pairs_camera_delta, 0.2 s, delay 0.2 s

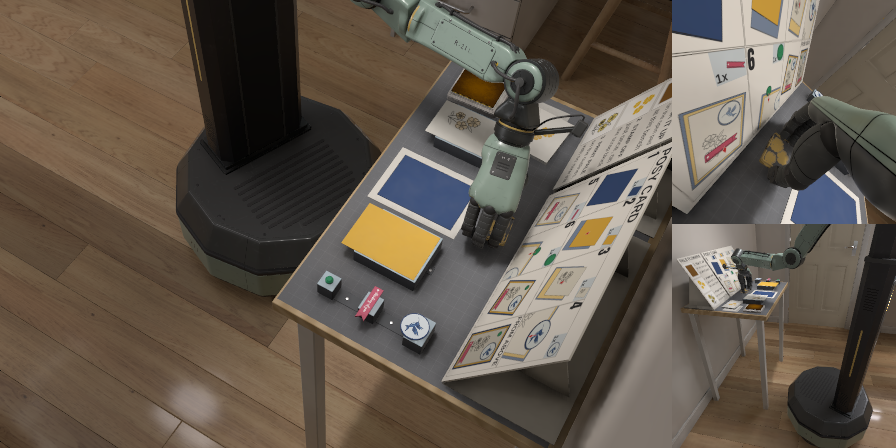R 278 -1 1479, -1 54 84, -40 77 -50, 51, tips 19 21 149, 27 91 150, 5 91 150, -16 84 145. Base. Camera 2079, 1 -55 -84

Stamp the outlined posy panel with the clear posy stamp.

position x=+0 y=+0 z=+1 rotation rx=+0.0 ry=+0.0 rz=-0.2 grip=-10 thumb thumb_x=+0 thumb_y=+3 thumb_z=-1 index index_x=+0 index_y=-2 index_z=-1 middle middle_x=+0 middle_y=-1 middle_z=+0
